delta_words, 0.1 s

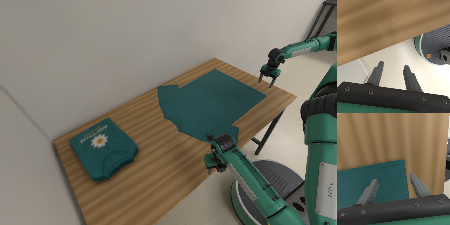R 635 778 1007, 1 100 -1, 62 -1 -78, 71. L 177 782 377, 0 100 0, 99 0 12, 45. Base. Camera 884, -4 72 70, 100 5 0

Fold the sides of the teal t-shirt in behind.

R right 1 down 7 tipaway 0 close 28 L right 16 down 1 away 20 cw 5 B500500500
